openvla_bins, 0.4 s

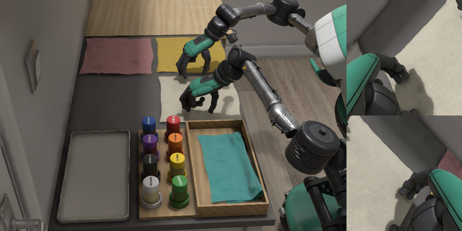R 72 -144 1501, -2 78 63, -97 14 -21, 52, tips 15 13 124, 23 80 125, 6 80 125, -10 40 66, -21 39 60. L 81 -23 1352, -3 78 62, 98 14 -13, 52, tips 15 -14 125, 24 -80 126, 7 -80 125, -10 -40 66, -21 -39 60. Base. Camera 863, 1 -78 -63

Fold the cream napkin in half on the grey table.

127 133 133 128 128 128 137 128 128 128 128 128 128 128 128 128 128 128 128 128 128 128 127 134 133 128 128 128 138 128 128 128 128 128 128 128 128 128 128 128 128 128 128 128 128 128 128
